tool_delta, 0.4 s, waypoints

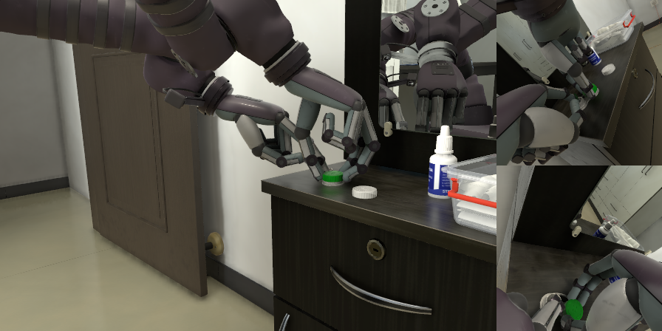R 113 149 624, 4 100 3, 100 -4 1, 20, tips 18 25 139, 24 60 140, 6 61 141, -9 36 58, -23 35 52. L 39 176 683, 27 96 -6, -95 28 16, 0, tips 35 -88 105, 31 -117 140, 5 -31 67, -9 -29 61, -21 -31 56. Camera 789, -1 21 98, 100 4 0

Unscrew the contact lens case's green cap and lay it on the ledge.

R499497500501501485485t500543481i496476489m500476488r500499501l500499501 L501514523489499500500t500500501i494529507m500500501r500500500l500500500
